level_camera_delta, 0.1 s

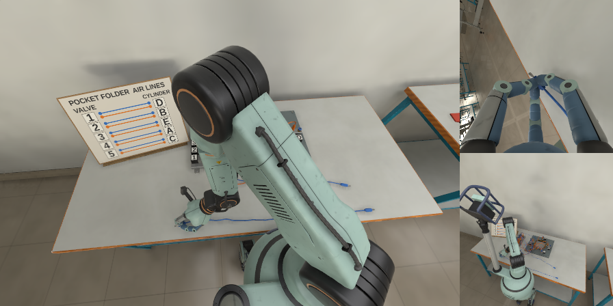R -176 698 103, -66 71 -24, 67 70 25, 1, tips 0 -5 142, 10 2 145, -10 2 145. Base. Head -5 60. Camera 1551, 0 87 50, 100 0 0

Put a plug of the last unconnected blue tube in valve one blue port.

R509467528505497487499t500507496i482493489m517494490 B500500500
